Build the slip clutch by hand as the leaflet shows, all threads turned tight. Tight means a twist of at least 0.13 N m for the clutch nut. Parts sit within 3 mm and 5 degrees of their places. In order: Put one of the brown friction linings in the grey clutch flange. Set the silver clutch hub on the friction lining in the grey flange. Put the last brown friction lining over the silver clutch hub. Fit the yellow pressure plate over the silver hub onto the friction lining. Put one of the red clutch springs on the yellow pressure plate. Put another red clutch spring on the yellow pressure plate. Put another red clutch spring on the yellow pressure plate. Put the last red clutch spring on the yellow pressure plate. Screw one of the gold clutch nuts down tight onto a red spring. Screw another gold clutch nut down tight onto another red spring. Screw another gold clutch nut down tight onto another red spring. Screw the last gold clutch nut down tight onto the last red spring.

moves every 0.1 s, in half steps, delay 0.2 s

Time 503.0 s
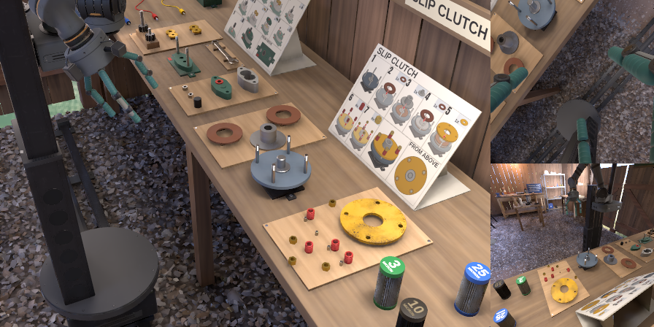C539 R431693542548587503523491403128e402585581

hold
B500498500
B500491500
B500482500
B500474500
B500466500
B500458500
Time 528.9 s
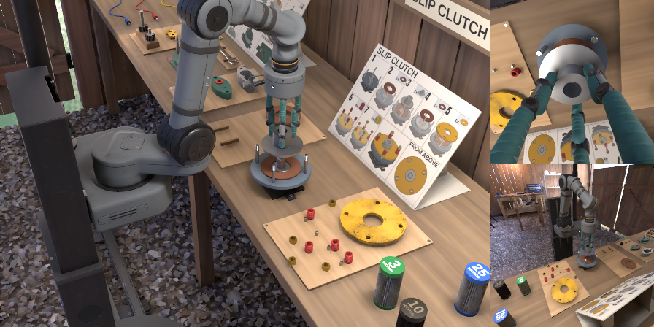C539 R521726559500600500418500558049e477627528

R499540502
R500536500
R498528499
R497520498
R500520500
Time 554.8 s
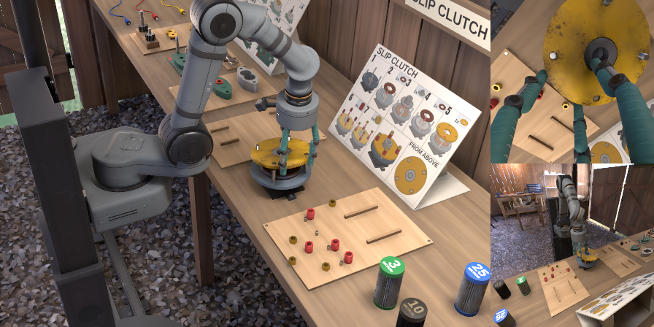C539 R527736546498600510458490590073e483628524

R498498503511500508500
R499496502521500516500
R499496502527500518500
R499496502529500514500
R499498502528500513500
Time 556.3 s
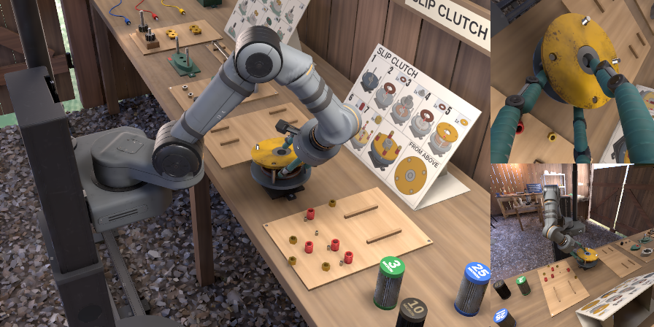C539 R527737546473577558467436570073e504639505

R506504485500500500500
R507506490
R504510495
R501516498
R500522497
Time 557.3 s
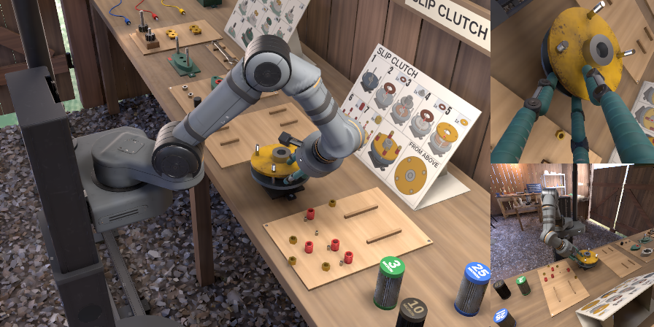C539 R528744543473577558468436569045e509643503

hold
R499502502
R500508500
R502510497
R504508495
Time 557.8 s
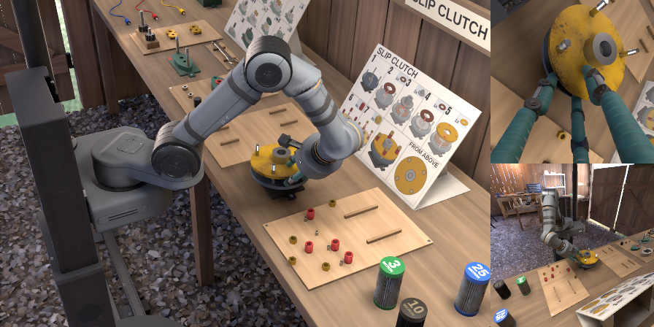C539 R528746543473577558468436570044e510644503

R502506494
R502508494
R501506496
hold
hold
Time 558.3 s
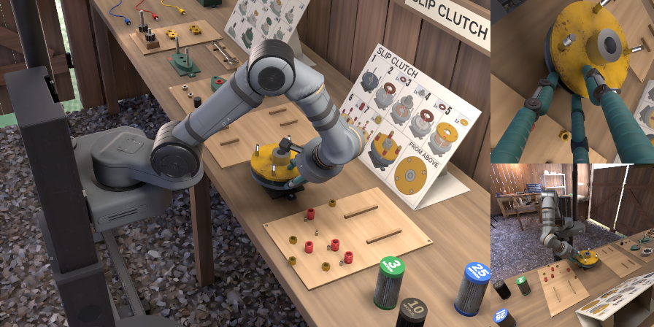C539 R529747542473576559468435569045e511645502

R510484480498500499505
R519460462
R524434448
R524426441500496497500
R522440444501486486500
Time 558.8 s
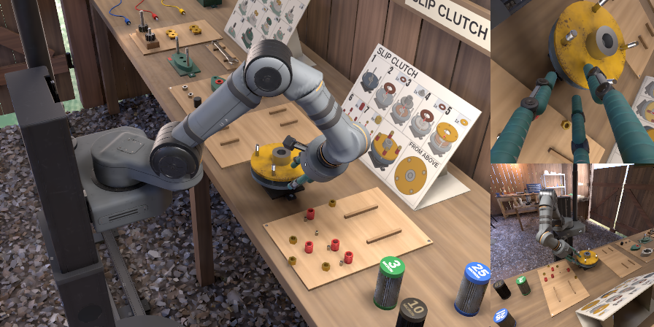C539 R532739535473577558468436570050e508643499

R516468452502478471500
R509504462497476460500
R504536468490478453500
R502550474486482452500
R503550472483482452500
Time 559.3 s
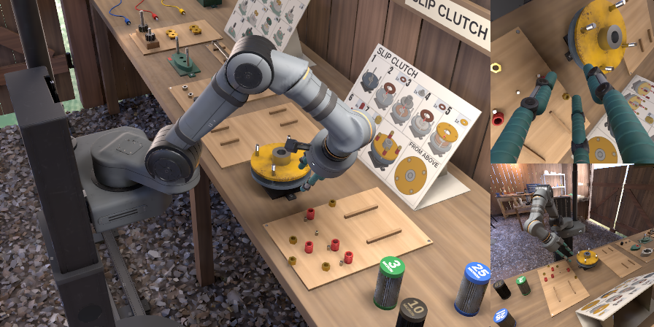C539 R536736522490585551436455563050e499637494

R502546471482482454500
R500540473483484460500
R500526483488490476500e479494494
R502510491493496492500
hold
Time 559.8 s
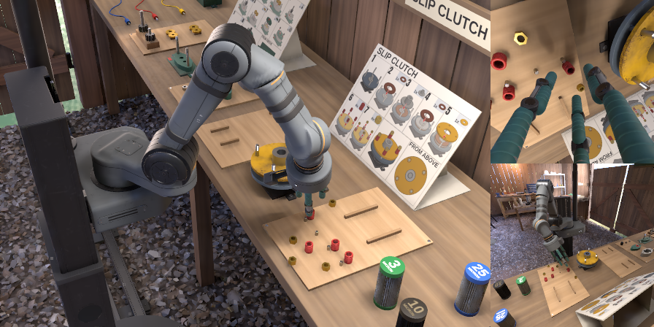C539 R536746517513591540419487557050e489633494

hold
hold
hold
R502510511486500505486
R503522520470500510500
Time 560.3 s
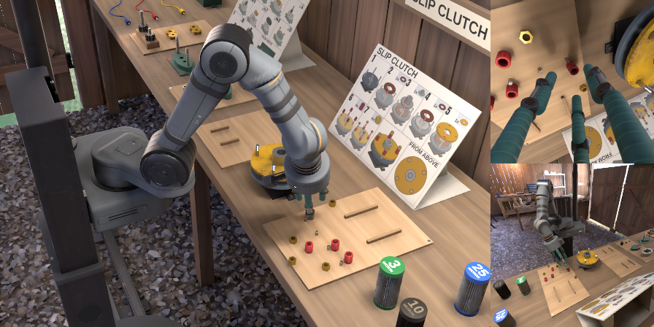C539 R536746516512591539419487557050e489633494

R508526526464500511500
R509524524463500510500
R507522520463500510500
R504524521466500509500
R505524514478502506500
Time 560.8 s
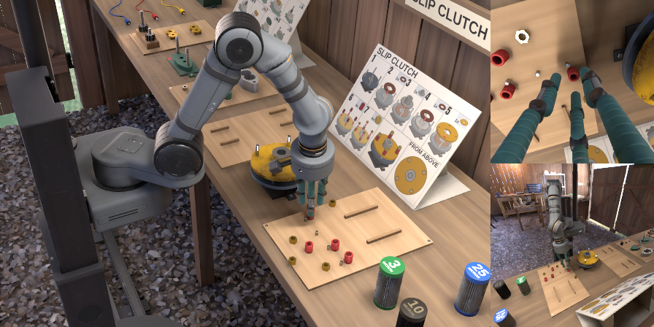C539 R537752522502600507419497559036e496634512

R502524504490502503500
R500520497497500500500
R498514499
R500508500
hold
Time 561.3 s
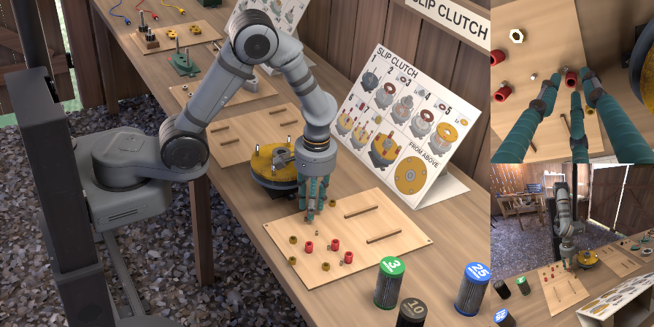C539 R538758523500600500420500559036e502637519

hold
hold
R498500499
R500500497
hold
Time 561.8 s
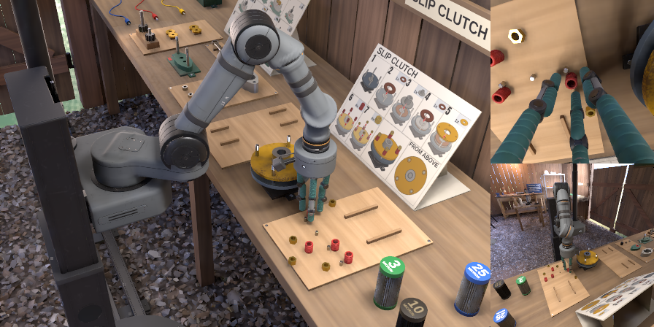C539 R538758523500600500420500559036e502637519

hold
hold
R500500500500500500474
hold
hold
hold
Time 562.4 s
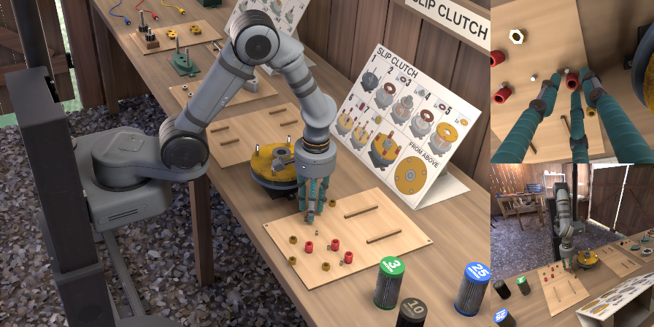C539 R538758523500600500420500559027e502637519

hold
hold
hold
hold
R500496500
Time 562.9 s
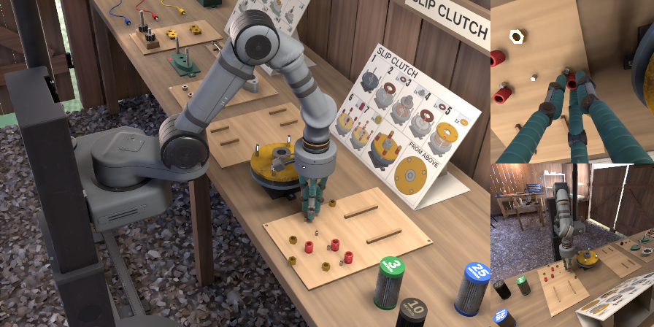C539 R538758523500600500420500559018e502637519

R499472502
R498442506
R494418521
R490406537
R487408558
